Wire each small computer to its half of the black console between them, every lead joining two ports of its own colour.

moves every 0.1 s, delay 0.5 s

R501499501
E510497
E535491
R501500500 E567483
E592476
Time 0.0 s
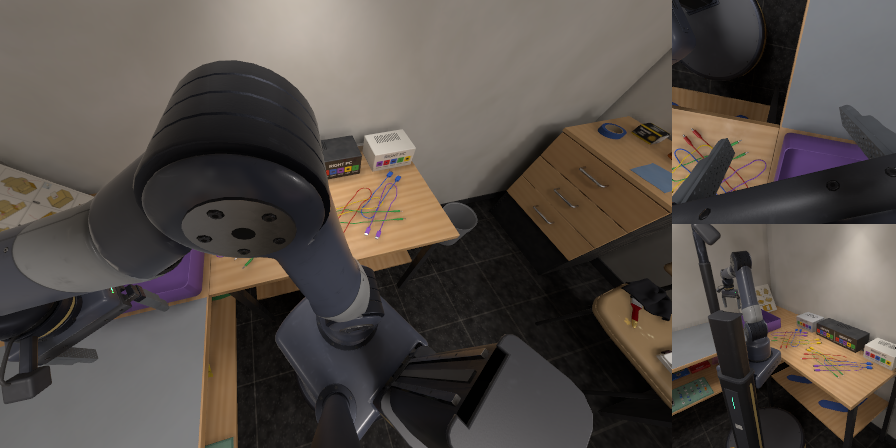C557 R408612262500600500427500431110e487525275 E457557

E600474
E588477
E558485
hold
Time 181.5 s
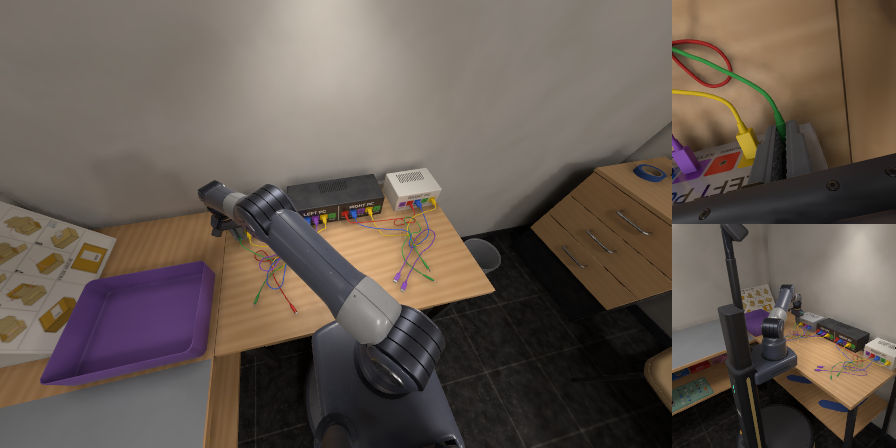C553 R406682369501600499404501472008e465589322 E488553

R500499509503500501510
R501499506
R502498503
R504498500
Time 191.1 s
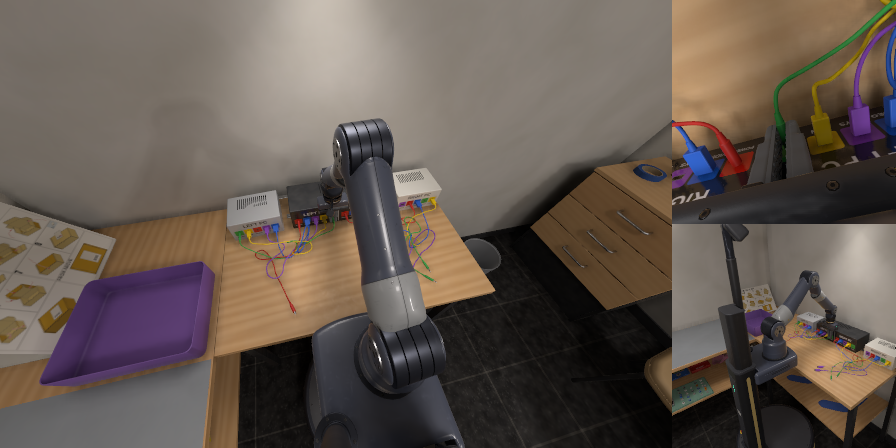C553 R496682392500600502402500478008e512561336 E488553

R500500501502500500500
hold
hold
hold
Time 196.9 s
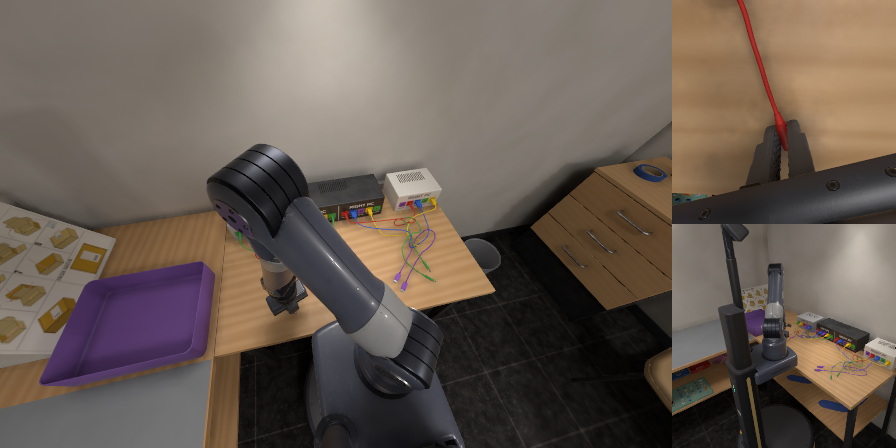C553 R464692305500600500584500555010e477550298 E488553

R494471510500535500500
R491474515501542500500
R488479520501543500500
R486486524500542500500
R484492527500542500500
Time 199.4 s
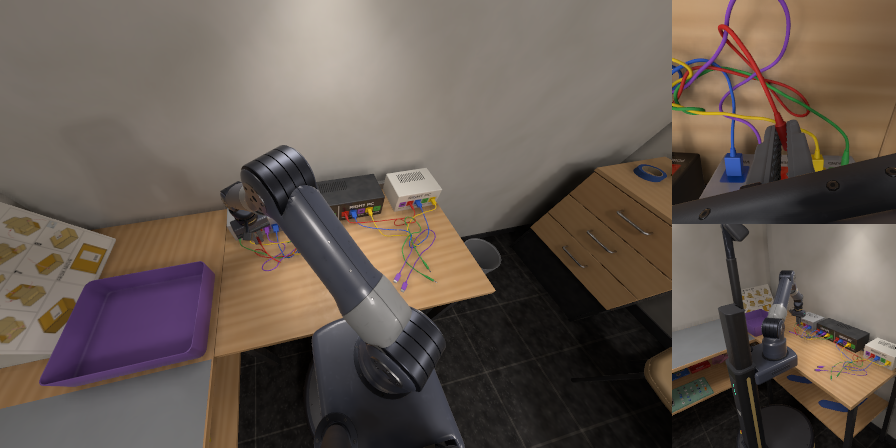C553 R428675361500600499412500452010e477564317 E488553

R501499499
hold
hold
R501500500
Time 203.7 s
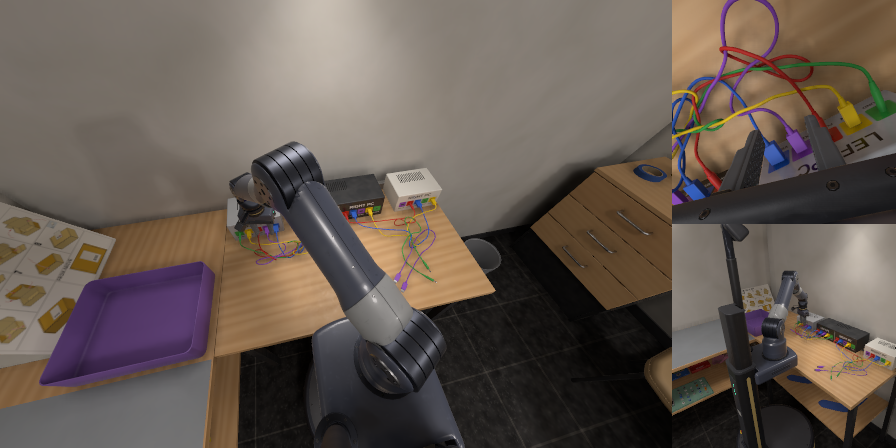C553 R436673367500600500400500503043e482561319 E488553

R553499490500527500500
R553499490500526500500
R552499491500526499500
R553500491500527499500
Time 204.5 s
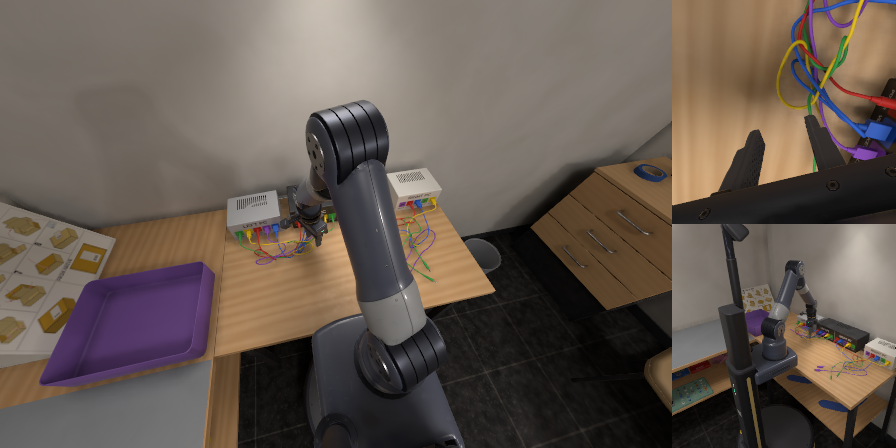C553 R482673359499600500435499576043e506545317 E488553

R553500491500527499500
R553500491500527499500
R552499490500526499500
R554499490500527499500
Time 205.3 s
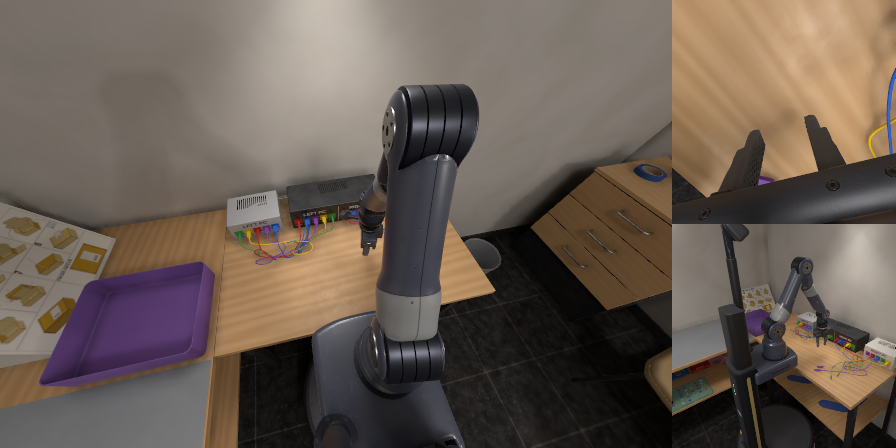C553 R529673352500600500513500599043e530538314 E488553

R553500492500527499500
R553501491499527499500
R549504492499526499500
R535511494500521499500
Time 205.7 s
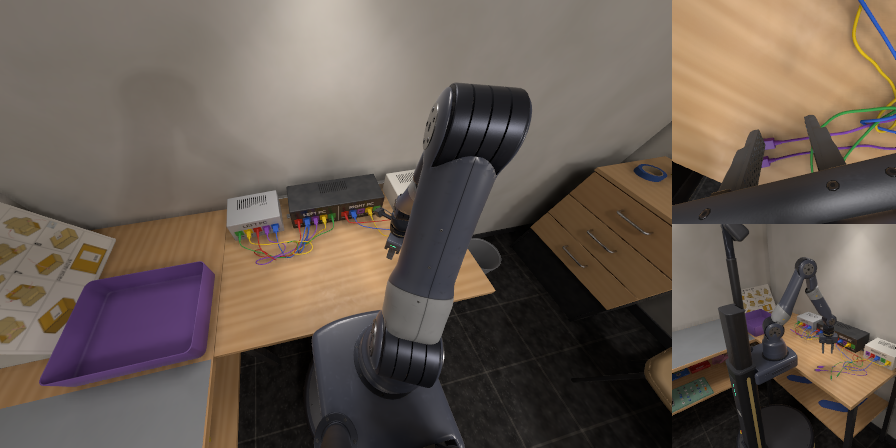C553 R552673348500600500552500585043e543538312 E488553

R521517497500515499500
R509517499500508499500
R502513500500503499500
R500506500
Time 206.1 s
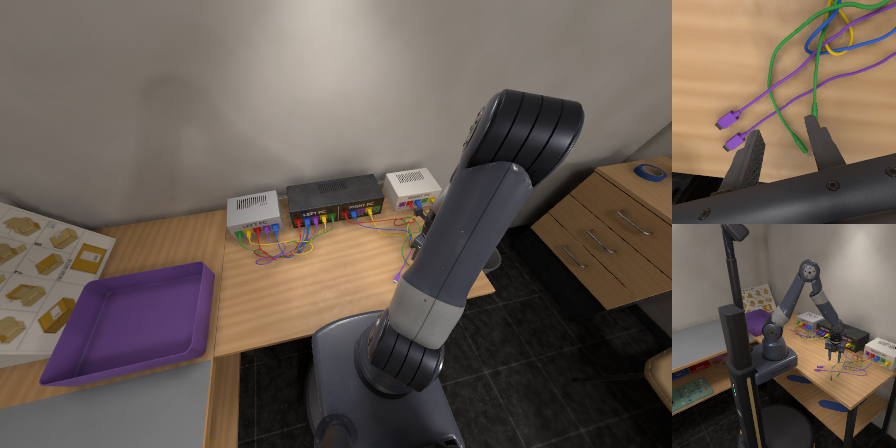C553 R575673344500600499582501557043e557540310 E488553

hold
hold
hold
hold
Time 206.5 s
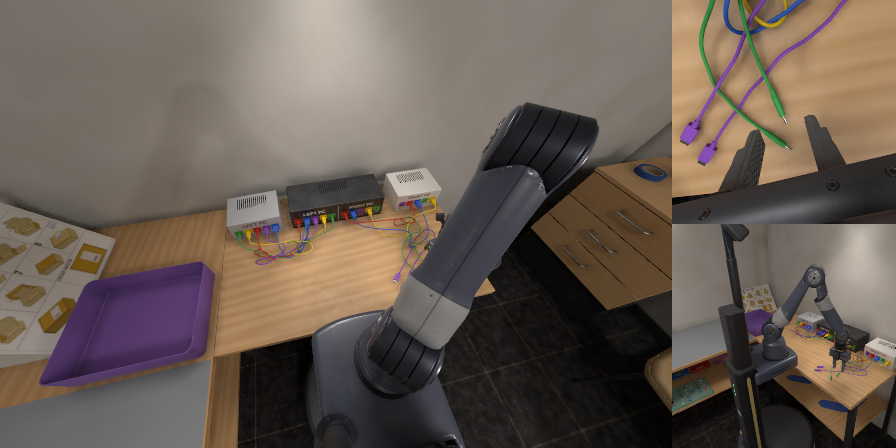C553 R586679342500600499594500535043e565545312 E488553

R499500500
hold
R499500500
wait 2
R497511504500496501476
R494522508501492501500
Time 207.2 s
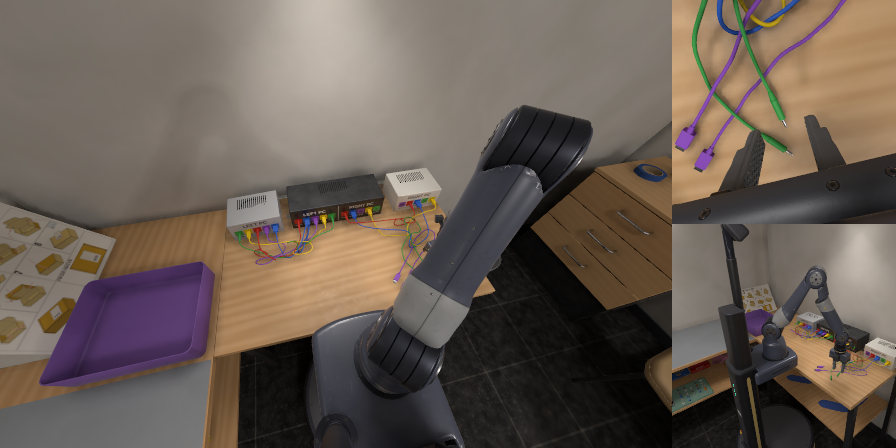C553 R586681342501600499594500535043e566546314 E488553

R495523506501494500500
R498519502500498500500
R500513500
R500508500
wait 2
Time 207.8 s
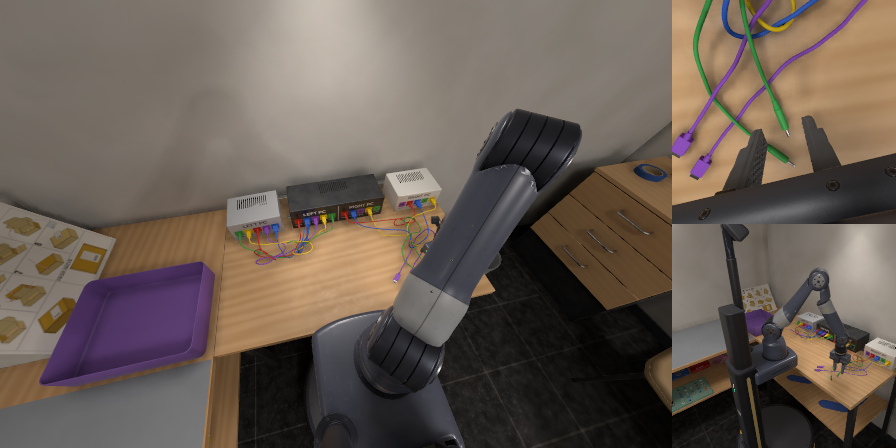C553 R585686344500600500592500540034e567549318 E488553

R500501499
R500501499500500500481
hold
R499501499
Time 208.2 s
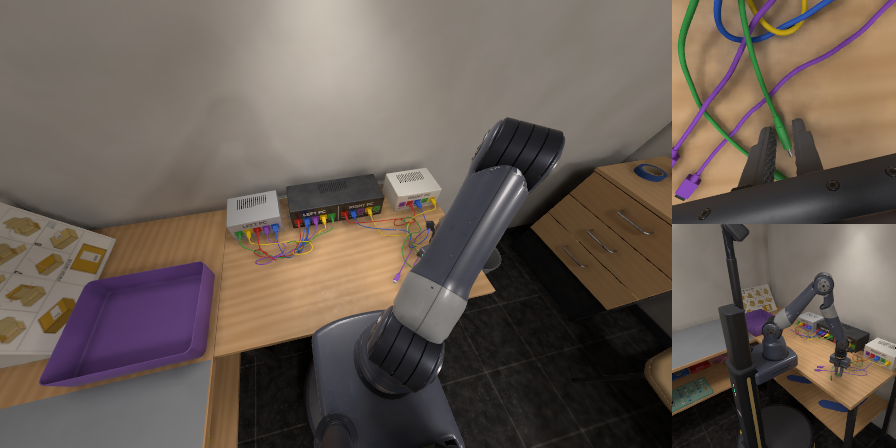C553 R584692345500600500591500542019e569554322 E488553

hold
hold
hold
hold
hold
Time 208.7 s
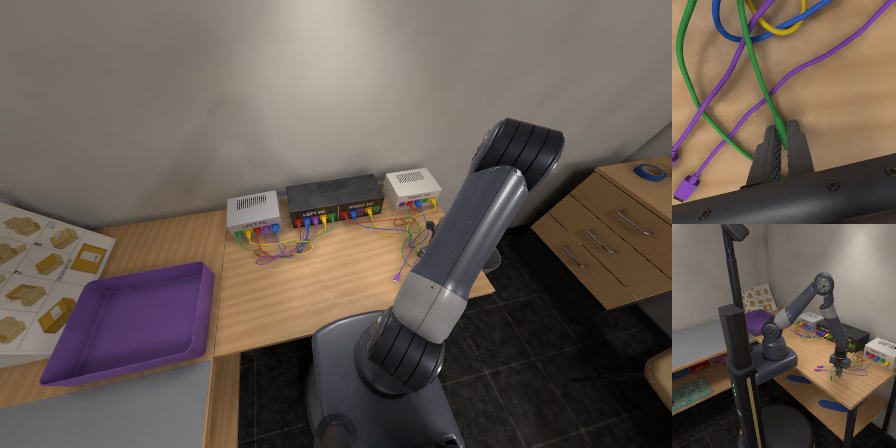C553 R584692345500600500591500542008e569554322 E488553

R500490502500499500500
R501479505500496500500
R502472508499482500500
R503471510498467499500
R504474515498461499500
R506477520498460499500
R508485524499461498500
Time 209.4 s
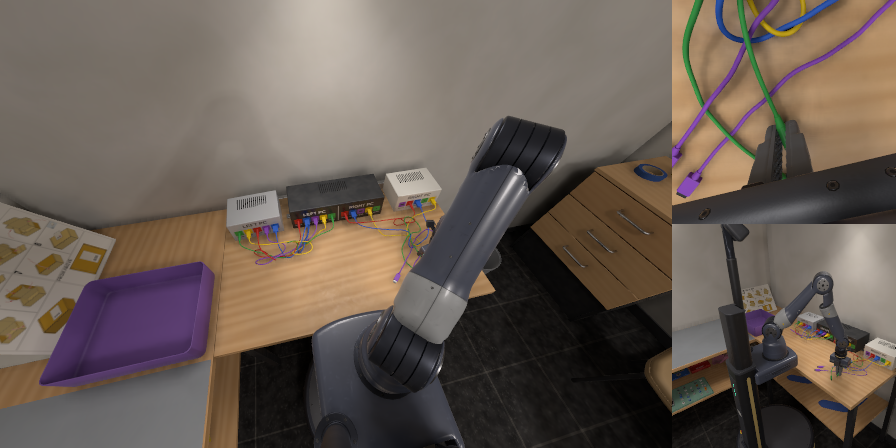C553 R584689346500600500590500543008e568553321 E488553

R509491529500460498500
R509496530499460498500
R509498530500459498500
R509500530501460498500
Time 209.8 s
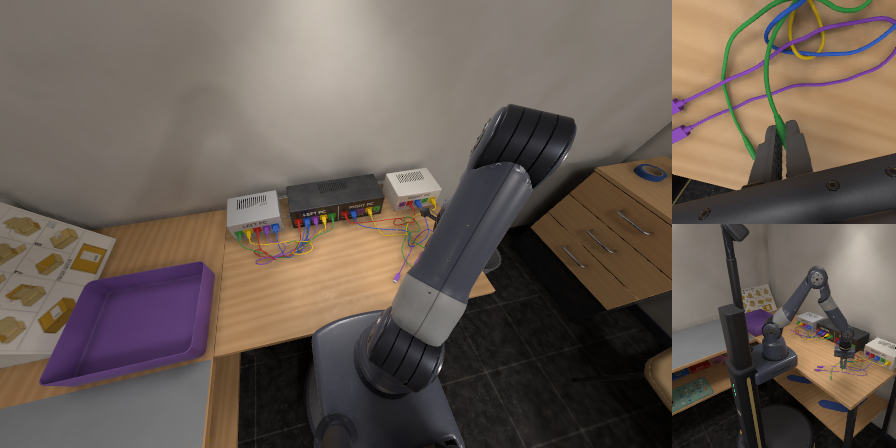C553 R586678352502600498559501580008e563546316 E488553

R509500531501460498500
R509500532501460498500
R508500531502460498500
R508499530502460498500
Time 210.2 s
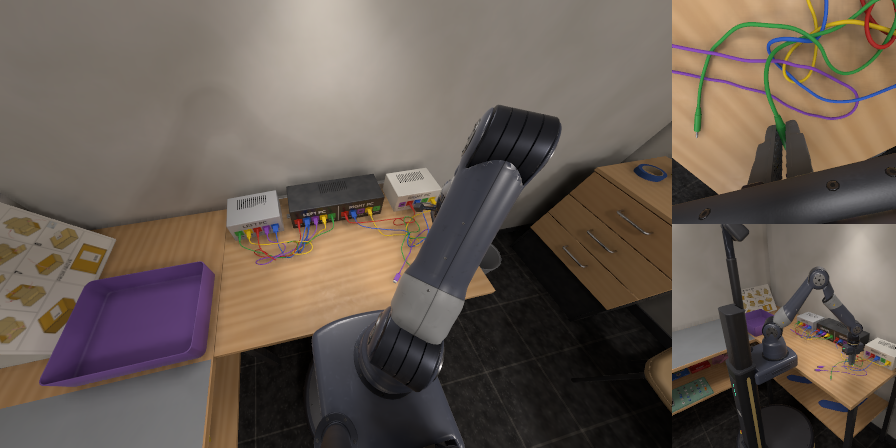C553 R590674364506600499501501600008e562548319 E488553

R508499531502460498500
R508500531502460499500
R507500531502459499500
R507501530503459499500
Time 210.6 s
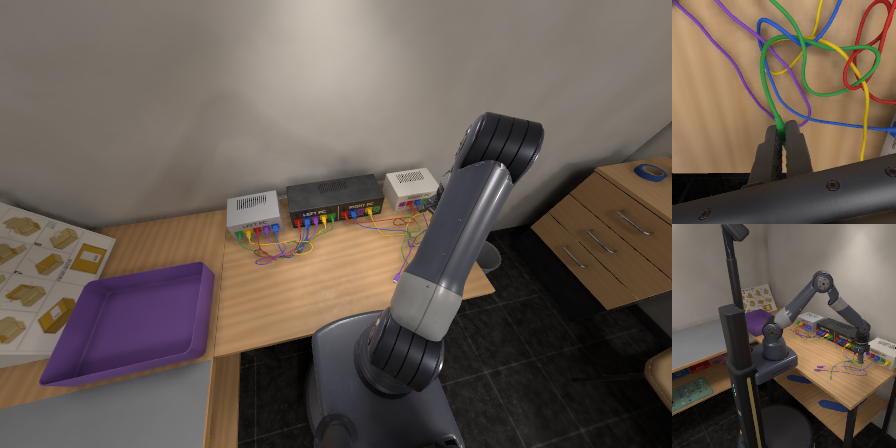C553 R594674378508600505444500583008e563553324 E488553

R506502530503461500500
R505507527502469500500
R502511522502478500500
R500511514501489500500
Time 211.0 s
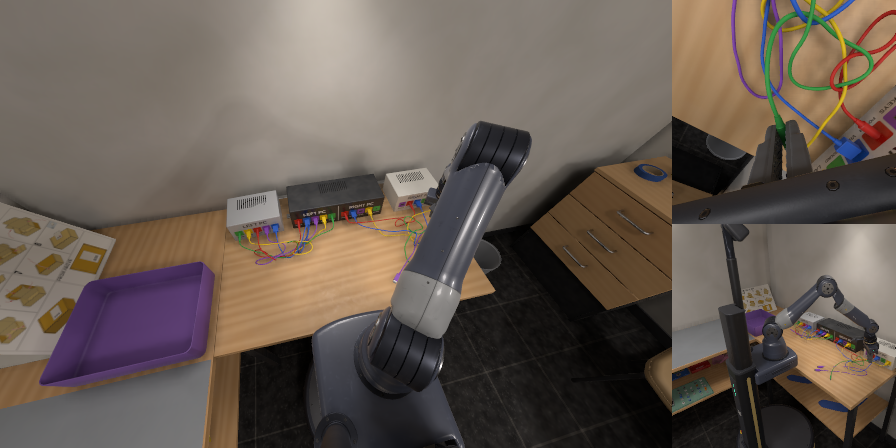C553 R597674392505599512406500535008e565559329 E488553

R499509508
R499505503
hold
hold
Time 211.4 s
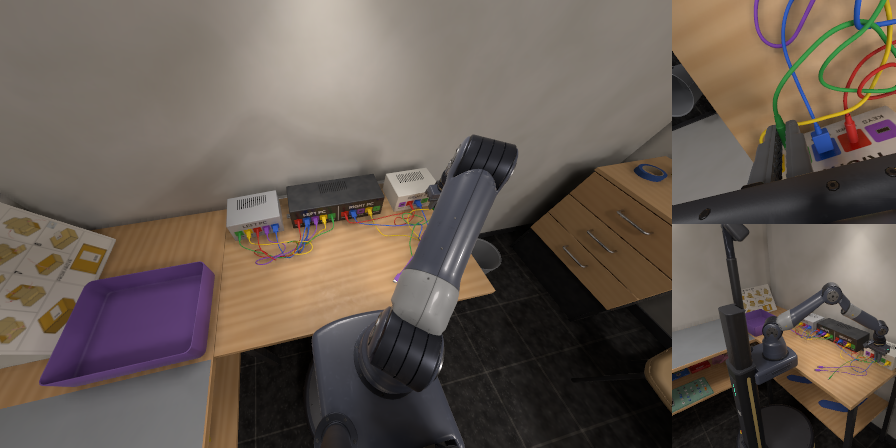C553 R599677405498599516401500484008e569568334 E488553

hold
hold
hold
R500499498501499500500
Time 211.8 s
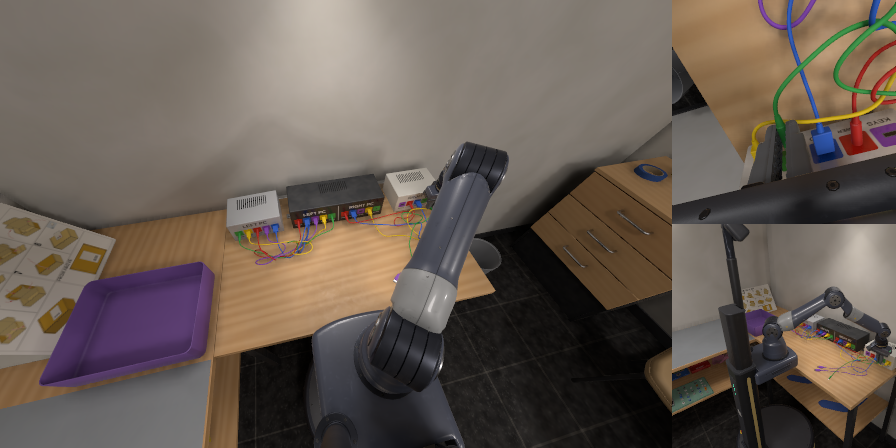C553 R599680408497599516402500478008e570574337 E488553

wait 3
R499500500
R499501502
R499503503499500500500
R499503502
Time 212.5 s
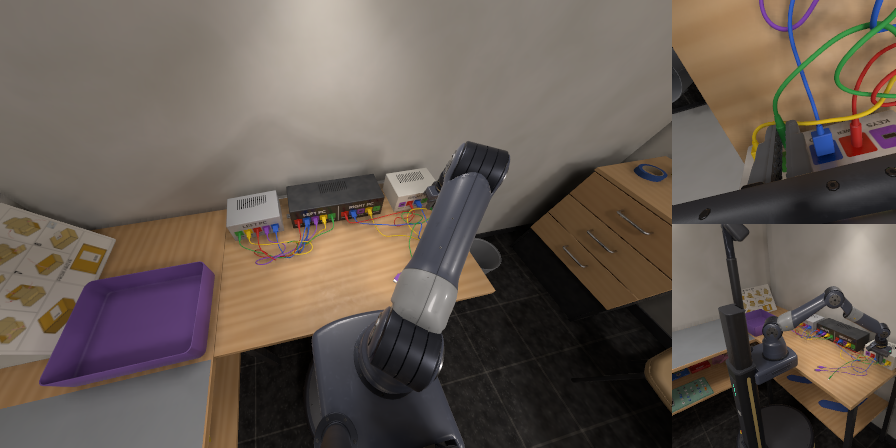C553 R599680408496599517403500477008e570573337 E488553

R499503502
R499503503
R499502503
R499501503
R499500503
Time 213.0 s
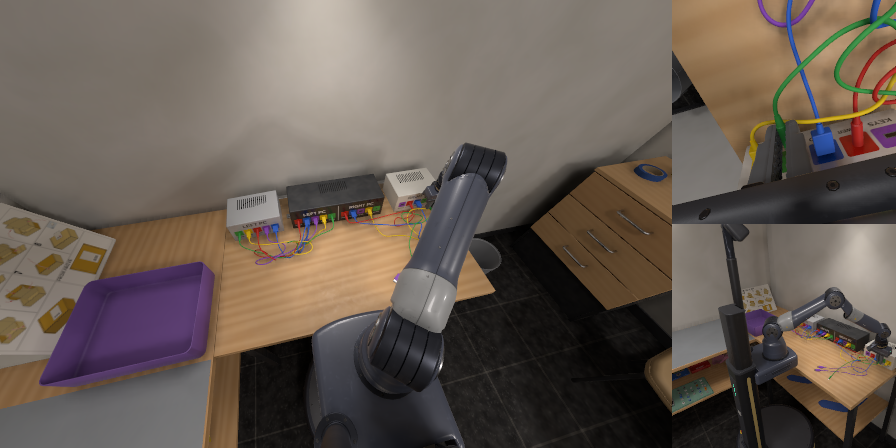C553 R599681409496599516403500477008e570575338 E488553

R499500504
R499499504
R499499504
R498499505
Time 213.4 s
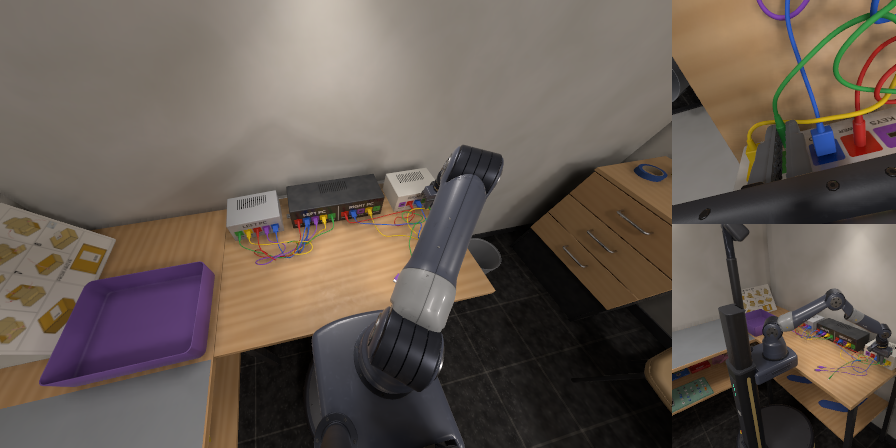C553 R598682411496599516403500477008e569577339 E488553

R498499506
R498499507
R498499507
R498499507
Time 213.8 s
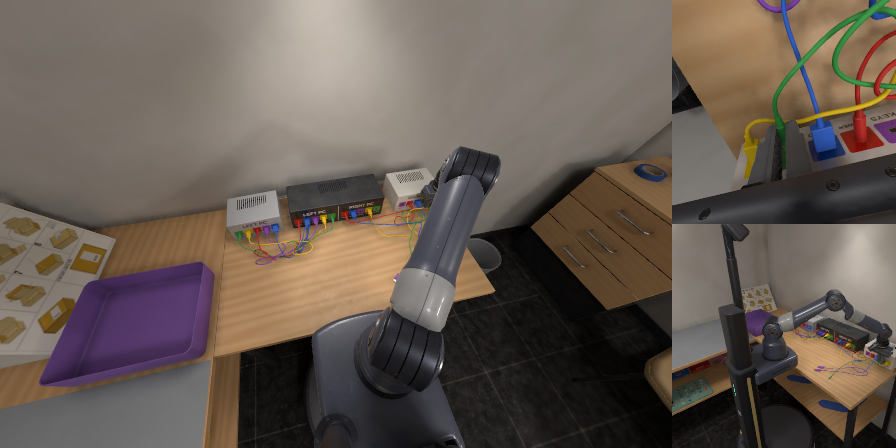C553 R598683412496599515403500477008e569578340 E488553

R498499509
R497499510
R497499511
R497499513
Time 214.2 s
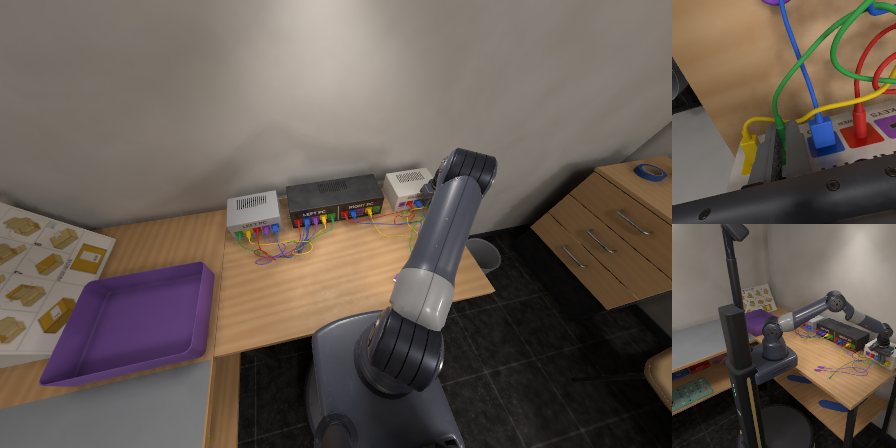C553 R598683414496599515403500477008e569579341 E488553

R499500500501500500500
hold
hold
hold
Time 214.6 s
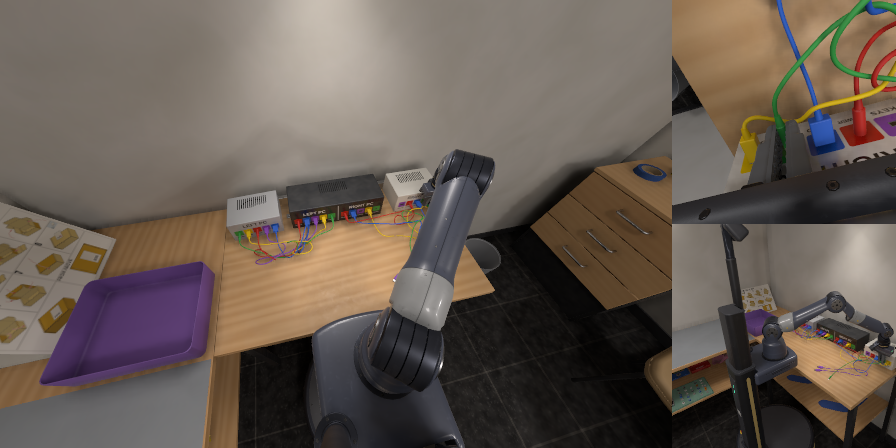C553 R598683415496599514403499477008e569581342 E488553

hold
hold
R499499498501501500511
R500499499
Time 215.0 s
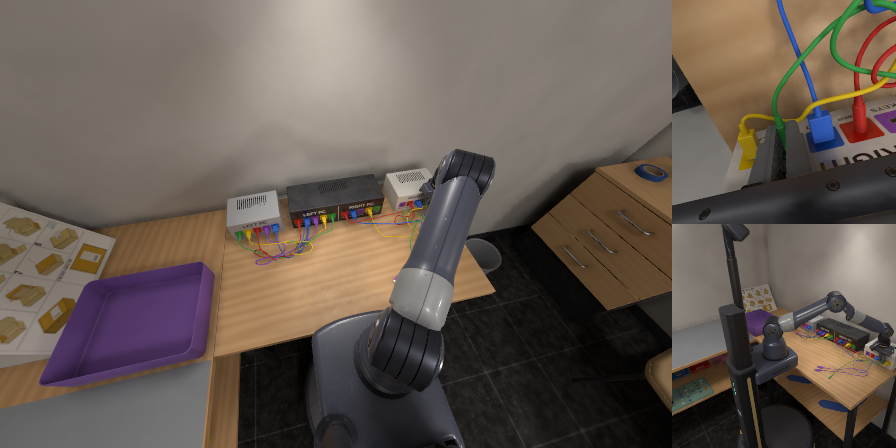C553 R598683415497599514403500477008e569580341 E488553

R499499499501500500500
R497498499
R498488497500498501500
R498478491500494501532
R494475476499482500500
R487479460498469499500
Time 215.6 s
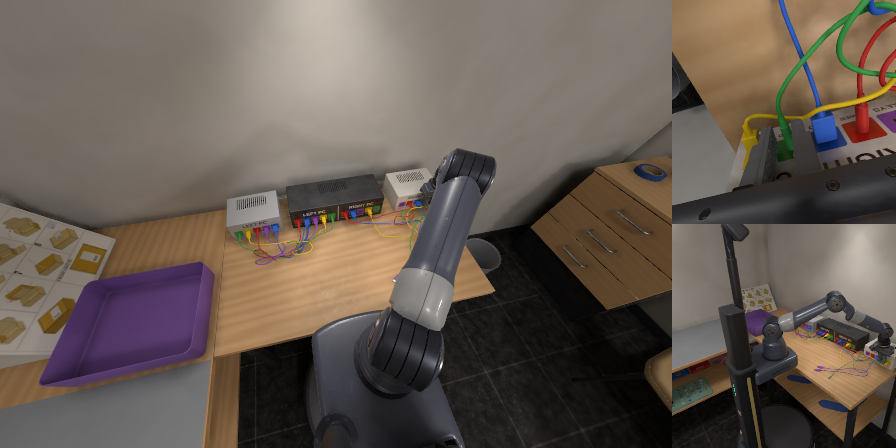C553 R598682415497599515402500478018e569580341 E488553

R479487452498462499500
R474494451498461499500
R472498451498461498500
R472498450498460498500
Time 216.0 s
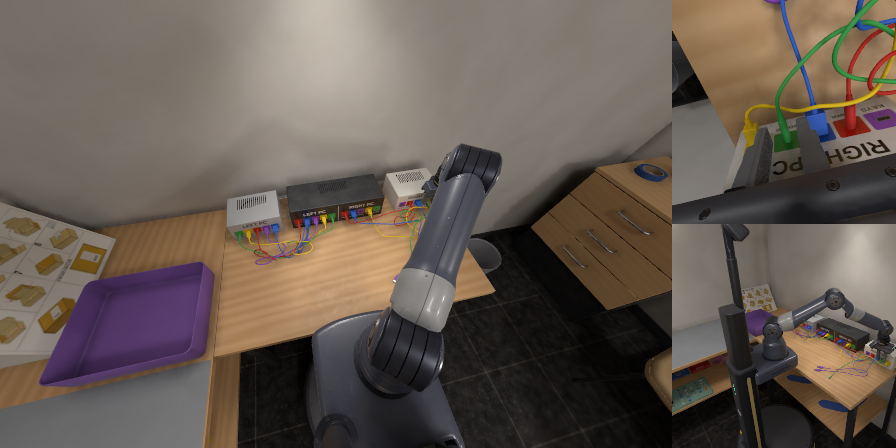C553 R597676412495599515405500470032e569576339 E488553

R472497451498460498500
R472497451498460498500
R473498452499461498500
R473498451500460498500
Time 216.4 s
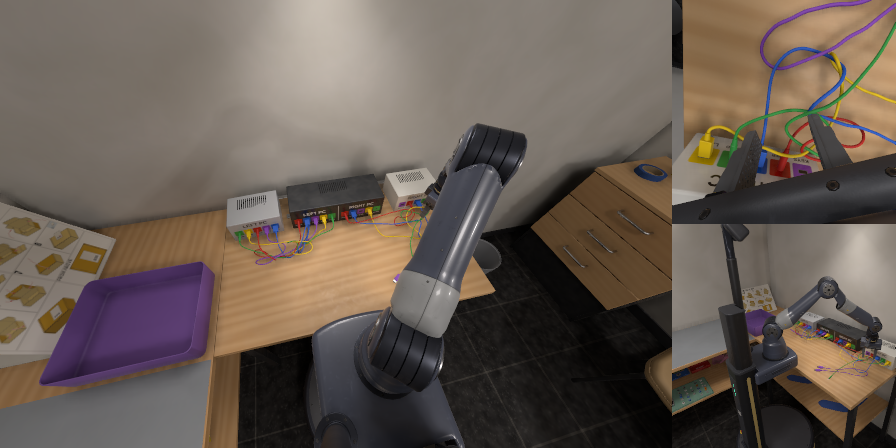C553 R588672392491599509435501424050e565561330 E488553

R473497451500460497500
R473497453500461497500
R473498454501462498500
R474498454501463499500
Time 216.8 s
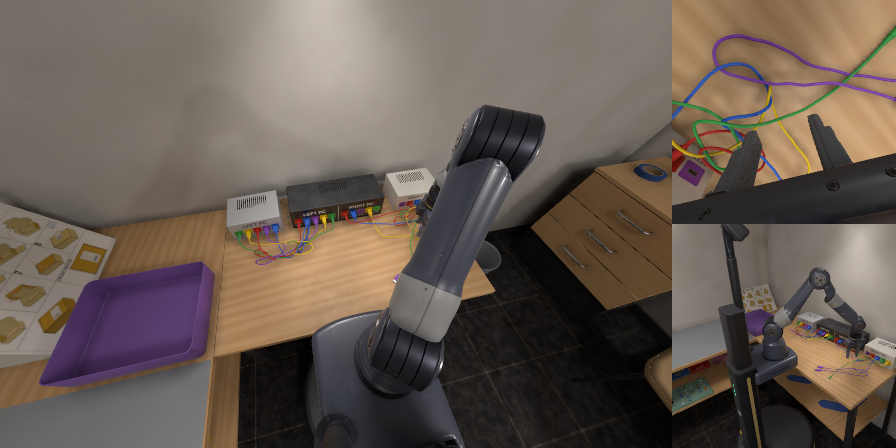C553 R576671370492600501490500400050e559549322 E488553

R478498461501468499500
R483499470501475499500
R488499480500485500500
R493499487500494500500
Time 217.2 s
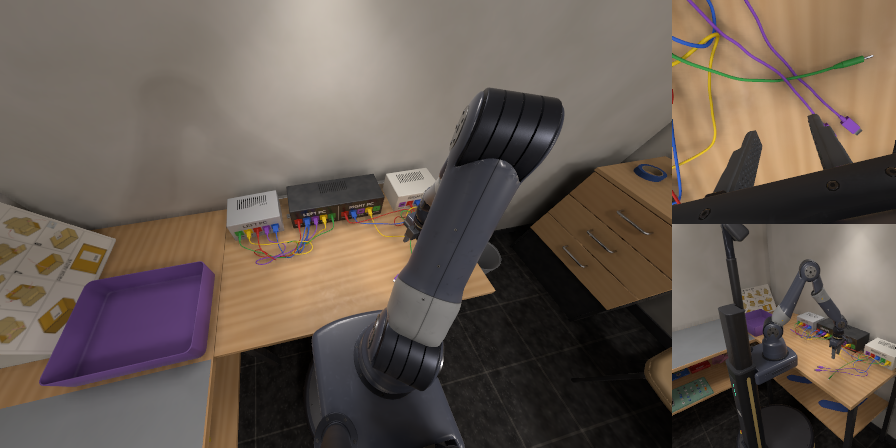C553 R564670349497600498548500413050e552539312 E488553

R497499493500498500500
R499500498
hold
hold
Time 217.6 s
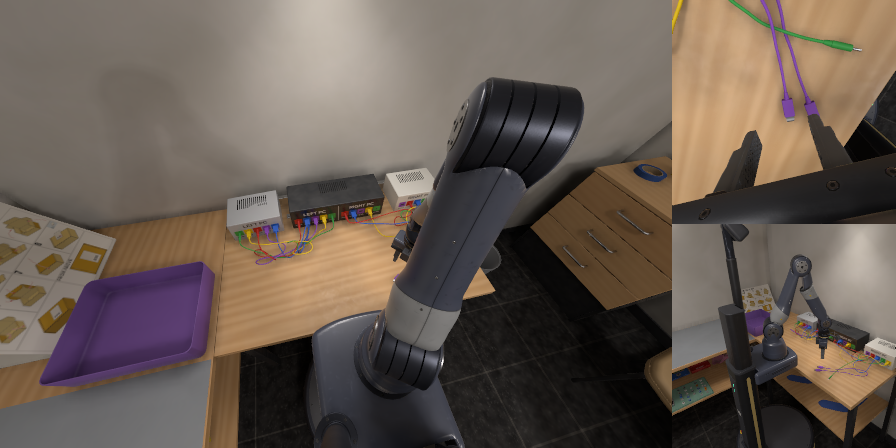C553 R556670333499600499581500442050e546534304 E488553

hold
hold
hold
R501500500
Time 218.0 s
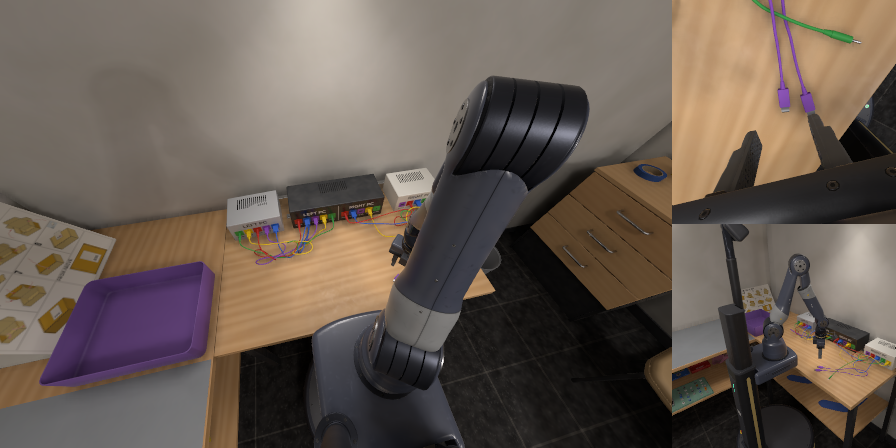C553 R554670331499600499583500445050e545533302 E488553

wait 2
R500500500
hold
R501509501500503500475
R503525502500508500500
R504536503500511499500
R504538503500512499500
R502532502501509500500
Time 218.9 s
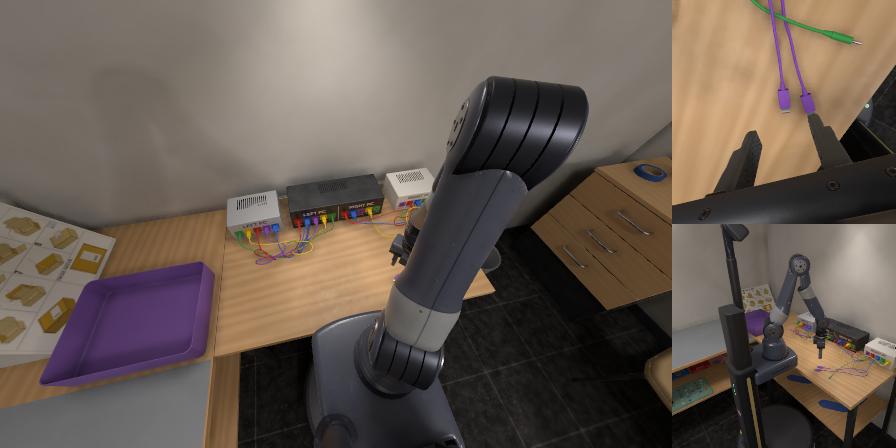C553 R554670331499600499583500444050e545533302 E488553

R501526501
R501517500
R500511500
R500505499
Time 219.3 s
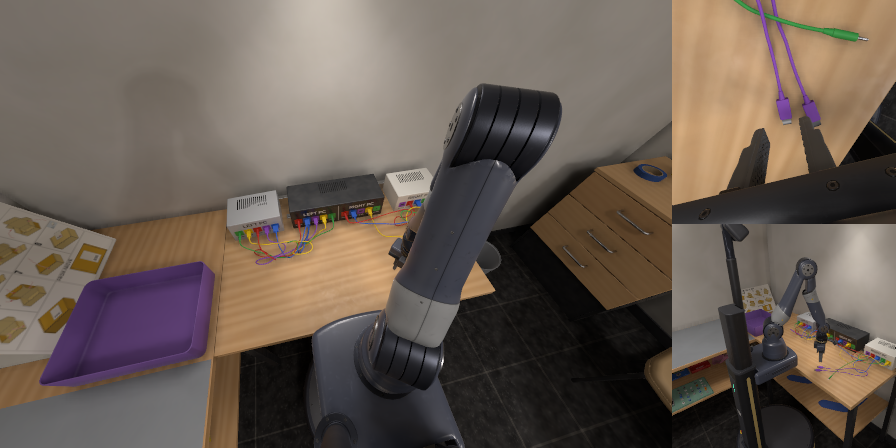C553 R556679332500600499577500436029e549539313 E488553

hold
hold
R500501500
R500501500500500500475
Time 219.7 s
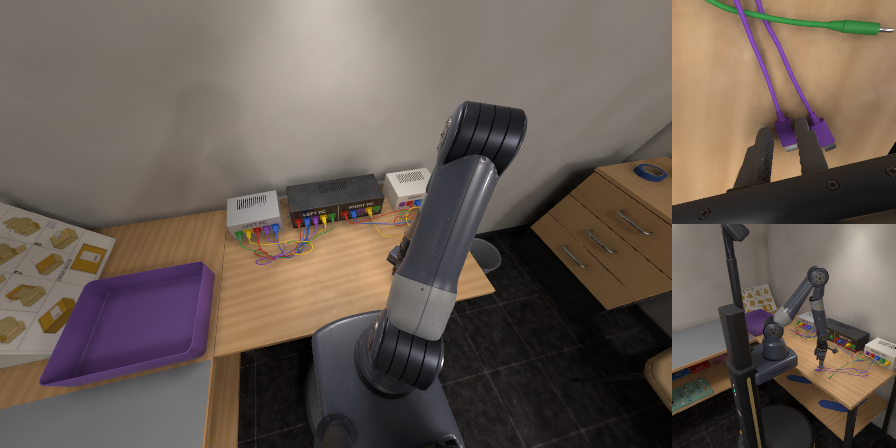C553 R556691333500600500572500430025e553549324 E488553

hold
hold
hold
hold
hold
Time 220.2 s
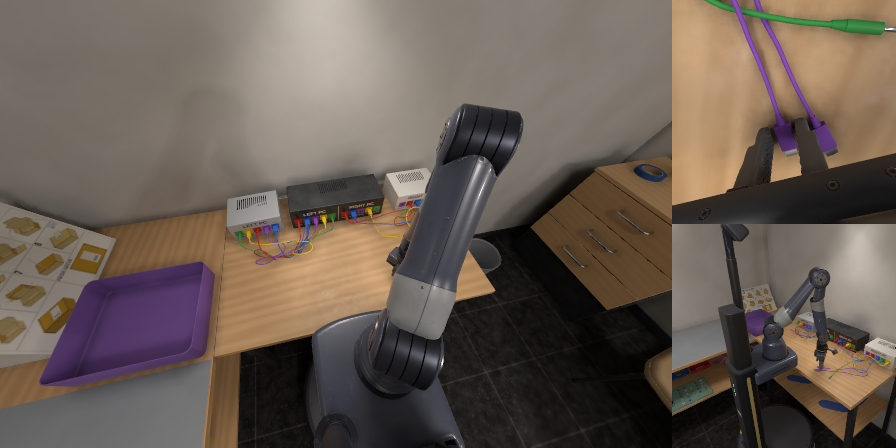C553 R556692333500600500572500430025e554550325 E488553

R498489502499502500500
R497476506499506500500
R494466512500520500500
R491463518500535501500
R486471527499541502500
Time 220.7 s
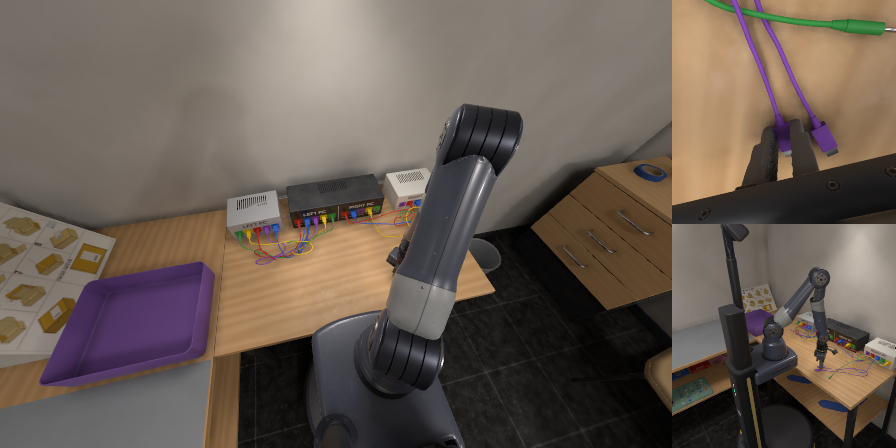C553 R556692333500600500572500430015e554550325 E488553

R482482536499542502500
R480491542500543502500
R479497543500544502500
R479500543501544502500
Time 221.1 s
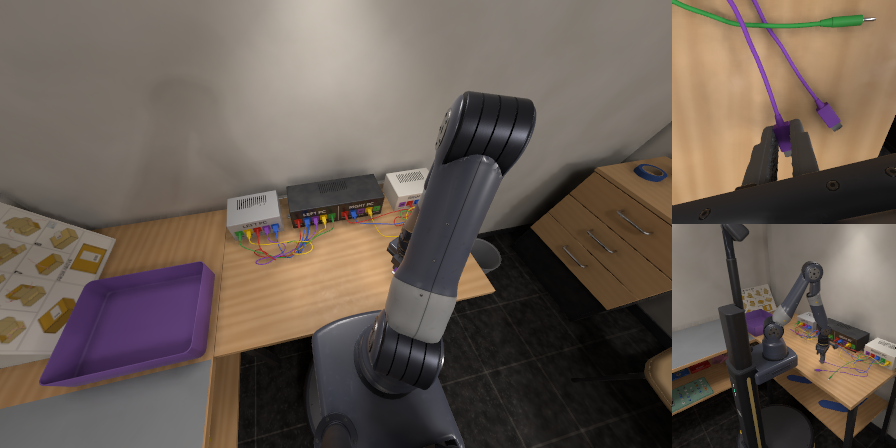C553 R554681337500600500554500416015e549542318 E488553

R479501543501544502500
R479500543501543501500
R480500543502542501500
R480500542502543501500
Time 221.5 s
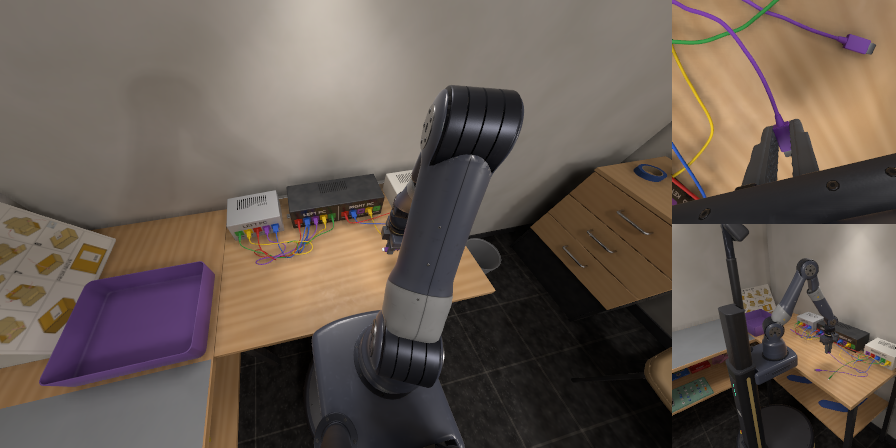C553 R546674353497600500493500400015e542539315 E488553

R481502541502542501500
R485506535502533501500
R489510528502523501500
R494512518501512501500
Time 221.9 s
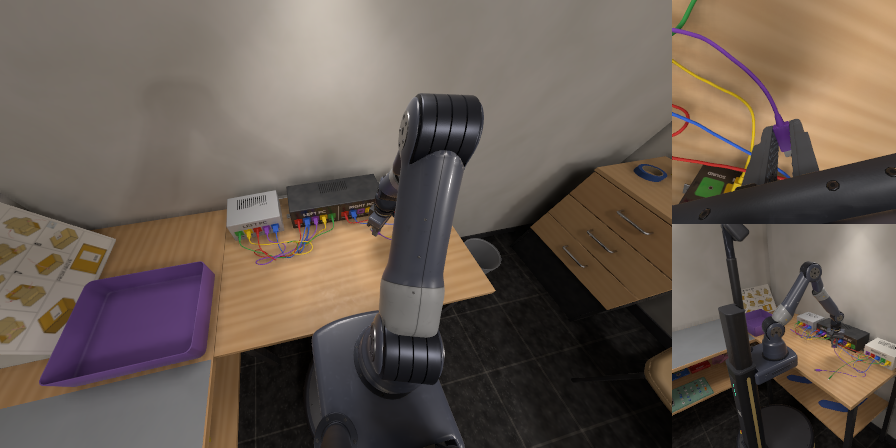C553 R536674372496600503433500426015e537545323 E488553

R497511509
R499505503
R500501500
hold
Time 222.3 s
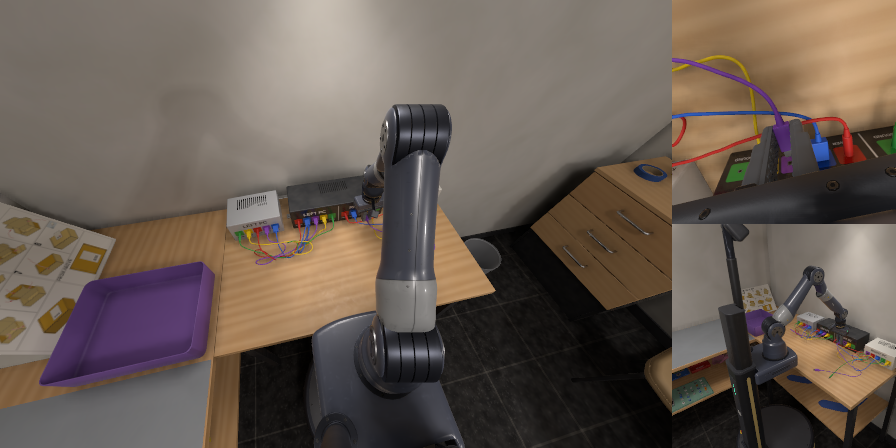C553 R529676389498600507404500472015e532551330 E488553

hold
hold
hold
hold
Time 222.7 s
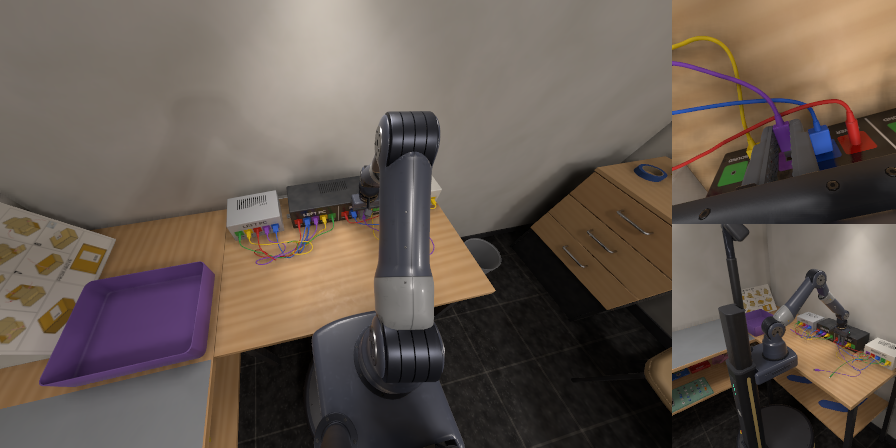C553 R527680393497600508402499478015e531556335 E488553

hold
R500498499
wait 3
R501501500
R501502501
R500503502500500499500
R500503503
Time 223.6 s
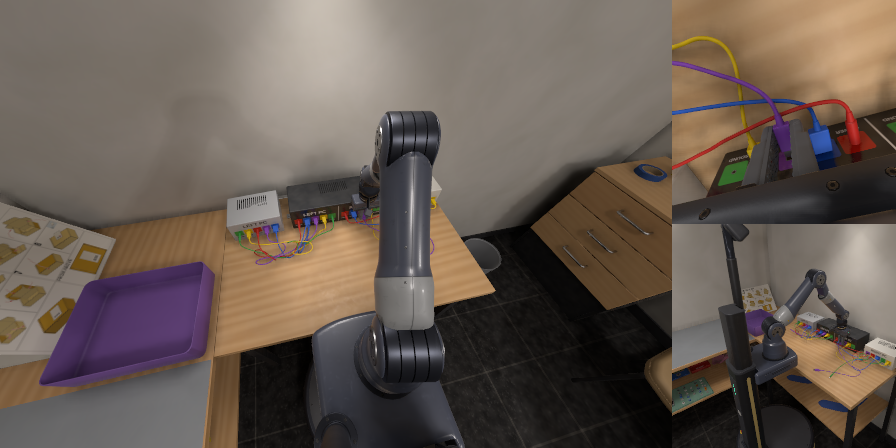C553 R527680393497600508402499478015e531556335 E488553

R500504503
R501504502
R500502503501500500500
R500500504
R499500504
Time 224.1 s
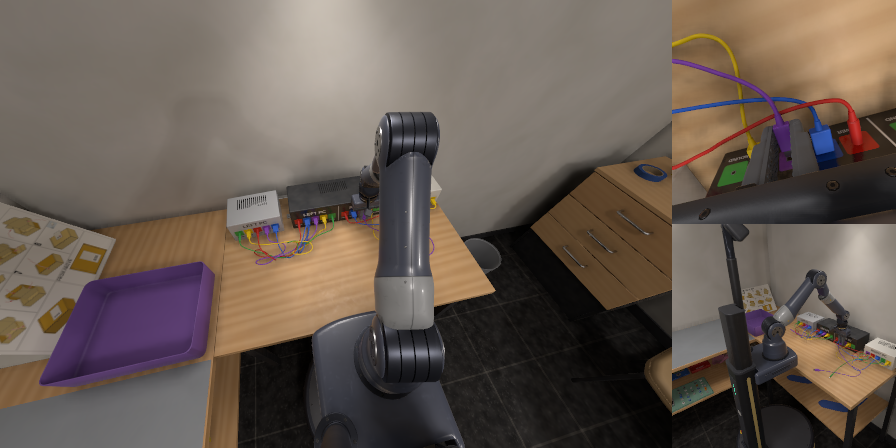C553 R527681394498600508402500478015e530557336 E488553

R499500503
R499499504
R499499505
R499499505
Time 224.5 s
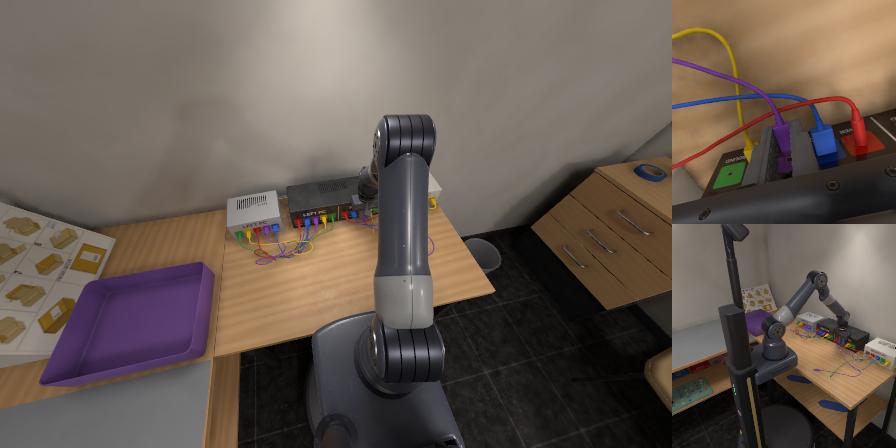C553 R527682395498600508402500478015e530559337 E488553

R499499506
R499499508
R498499509
R498499510
